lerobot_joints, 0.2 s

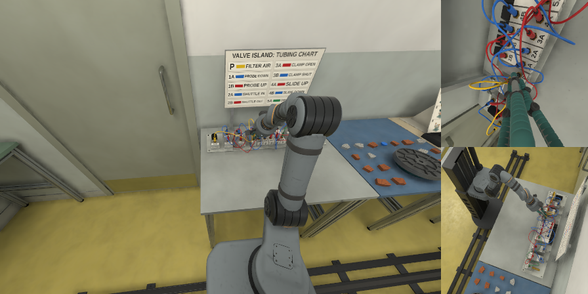R joints 22 -14 11 118 13 18 2, 668 -97 93, 59 0 -81, -39 -87 -29, 14. Torso joints 598. Base. Head -5 44. Camera 22 162 637, 72 -6 -69, -9 -100 0
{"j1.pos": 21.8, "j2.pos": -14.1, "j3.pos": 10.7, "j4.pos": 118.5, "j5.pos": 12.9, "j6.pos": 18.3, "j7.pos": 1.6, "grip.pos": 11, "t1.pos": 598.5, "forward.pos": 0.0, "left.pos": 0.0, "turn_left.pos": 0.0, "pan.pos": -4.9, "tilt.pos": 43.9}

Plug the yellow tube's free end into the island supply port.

{"j1.pos": 22.2, "j2.pos": -14.6, "j3.pos": 11.0, "j4.pos": 118.8, "j5.pos": 13.6, "j6.pos": 17.4, "j7.pos": 1.3, "grip.pos": 0, "t1.pos": 598.5, "forward.pos": 0.0, "left.pos": -0.1, "turn_left.pos": 0.0, "pan.pos": -4.9, "tilt.pos": 44.0}
